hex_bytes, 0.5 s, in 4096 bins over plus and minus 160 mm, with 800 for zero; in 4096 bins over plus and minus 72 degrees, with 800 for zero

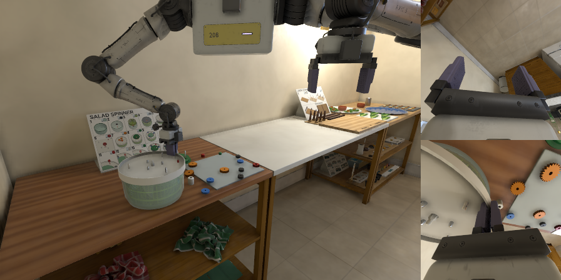R -169 356 895, -2 100 -2, 47 2 88, 6. L 283 53 514, 0 100 0, 98 0 -17, 94. Base. Camera 498, 0 32 95, 100 1 0

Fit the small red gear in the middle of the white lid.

800800800800800800CFE800800800800800800000800800800
